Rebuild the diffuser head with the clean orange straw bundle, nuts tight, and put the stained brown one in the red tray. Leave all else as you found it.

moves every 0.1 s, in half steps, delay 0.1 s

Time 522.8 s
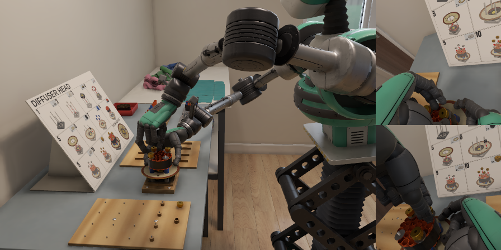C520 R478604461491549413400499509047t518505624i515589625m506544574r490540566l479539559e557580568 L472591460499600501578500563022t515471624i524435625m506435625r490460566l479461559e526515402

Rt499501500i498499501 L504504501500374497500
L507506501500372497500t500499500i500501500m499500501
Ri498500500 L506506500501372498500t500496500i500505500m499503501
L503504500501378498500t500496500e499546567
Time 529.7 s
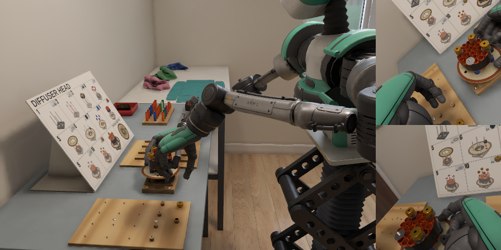C520 R478604461491549413400499509047t518504624i515589626m506544574r490540566l479539559e557580569 L491596423500600500599500483028t515475624i524432625m506432625r490460566l478461559e567538351

Ri498499499 L501562496e492508504
L498536499e492500504
Ri498499499
Rt499500501 L500502500
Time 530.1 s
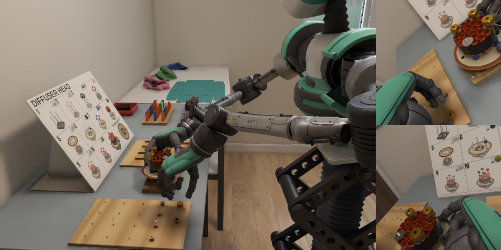C520 R478604461491549413400499509046t518505624i515589625m506544574r490540566l479539559e557579568 L491607422500600500599500490028t515475624i524432625m506432625r490460566l478461559e566540352

Rt498500501
hold
Rt497500500
L499508502
Rt496500499 L498522506
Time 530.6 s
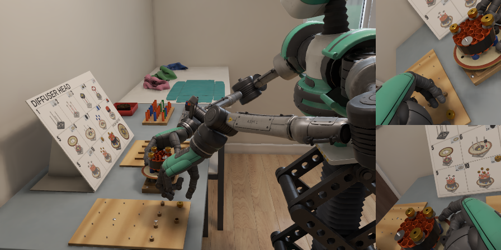C520 R478604461492549413400499509046t518505625i515589625m506544574r490540566l479539559e557579568 L491606422500600500599500490028t515475624i524432625m506432625r490460566l478461559e566540352

L498530506
L499530504
Rt496500500 L500520500t500494500i500505500m500505500
L500510500t500490500i500510500m500510500
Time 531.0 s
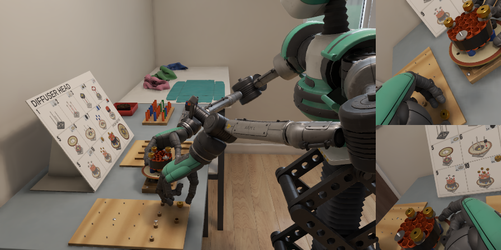C520 R478604461492549413400499509047t517505624i515589625m506544574r490540566l479539559e557579568 L491611423501600500599499490028t515475624i524432625m506432625r490460566l478461559e564541353

Rt495500500i499499501 Lt500496500i499501500m500501500
Li500501500m500501500
Lt500497500i500504500m500504500
Lt500497499i500504499m500503499
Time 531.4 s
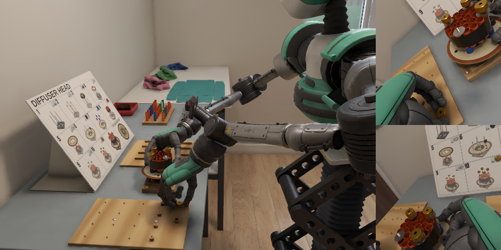C520 R478604461492549413400499509046t517505624i515589626m506544574r490540566l479539559e557579568 L491613423500600500599500490018t515469624i524436625m506436625r490460566l478461559e564541353

Lt501491498i499505499m500505499r500500498l501500498
Rt496499500 Lt499500500i500502500m500502500r500499500l501500500
Lt500497500i500502500m500503500
Lt500492498i499505499m499505498r500499498l500500498
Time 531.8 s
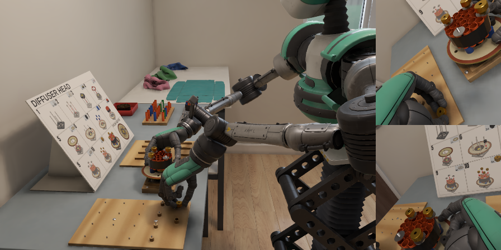C520 R478604461491549413400500510046t517505625i515588626m506544574r490540566l479539559e557579568 L491613423500600500599500490011t515466624i524441625m507440625r490460565l479461559e564541353

Rt497499499i499500499 Lt501486496i499506498m499506497r500500497
Lt501492497i499504499m500504498
Lt501492498i499504499m500504499r500500497l501500498
Rt497499500 Lr500500497l501499498
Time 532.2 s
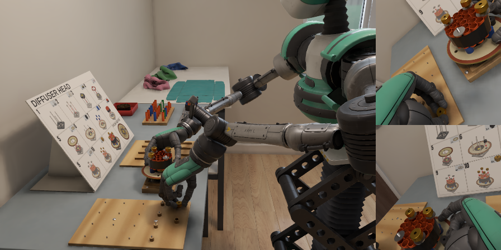C520 R478604461492549413400500509047t517504624i515589625m506544574r490540566l479539559e557579568 L491613423500600500599500490008t515464624i524442625m506441625r490460563l479461557e564541353

Lm500505498l501499498
Ri499500500 Lr500500497l500500498
Rt498499500 Lt500491497i499505498l500500498
L500492500500498500500r500499497l500500498
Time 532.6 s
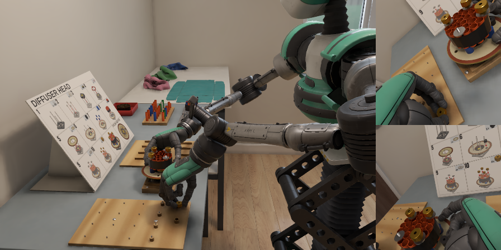C520 R478604461492549413400500509047t517504624i515589625m506544574r490540566l479539559e557579568 L491613423500600500599500490008t516465624i523442625m506442625r490460560l479460554e564541353

L500478500t500490497l500499498
L499464502500486500500
Rt498500500 L497452503500464500500r499499498l500499499
L496440507500438500500t500489496m500506497l500499499
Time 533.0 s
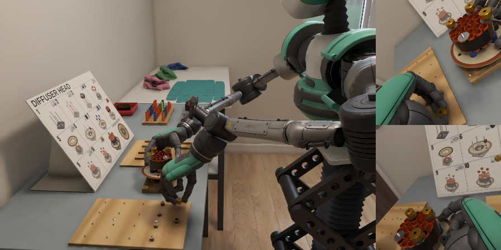C520 R478604461492549413400500509047t517504624i515589625m506544574r490540566l479539559e557579568 L491607423500600500600500497008t515465624i523442625m506441625r490459557l479459552e563540353

Rt499500500 L495426509498414499500t501488496i499505498e428486542
L493420515498398499500t501487495i499506498r500499499e405482563
L489424522497392500500t501487496e393478583
L489440535498390499500e393470598
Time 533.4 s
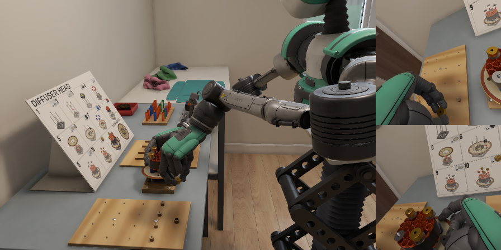C520 R478604461492549413400499509047t517505624i515589625m506544574r490540566l479539559e557579568 L490592425500600501583500556008t515464624i523442625m507441625r490458556l478458551e546537364

L485454545498390499500t500488496m499507497e401446618
L482468553497388497500e416430628
L480480561496388499500e433428635
L482490558497406500500e456448614
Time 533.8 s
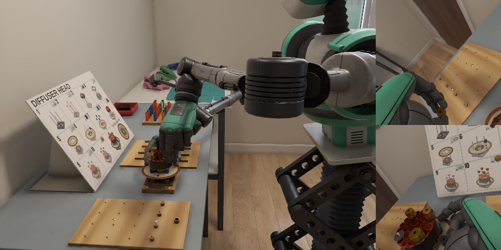C520 R478604461492549413400499509047t518505624i515589625m506544574r490540566l479539559e557579568 L487584434501600501519499598007t515464624i524443625m506441625r490457556l478458551e528525389

Ri498500500 L486494541499436502500e475472579
Rt499500500 L491498524500460500500e488490545
L493500518500468500500e493494533
L495504519500470500500e493496533
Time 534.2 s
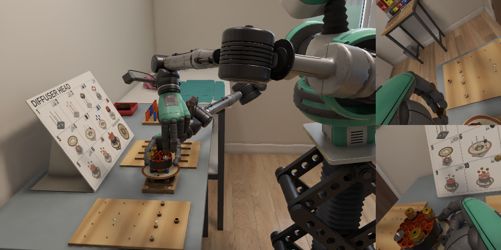C520 R478604461492549413400499509047t518505624i515589625m506544574r490540566l479539559e557579568 L485583443500600499475501597007t515464624i524443625m506441625r490457556l478458551e524521401

L493502523500470500500e496482539
Rt499500500e500500500 L493502523501470498500e507438560
Ri498500500 L492510522500466500500e516420584
L489512519500464503500e518434591
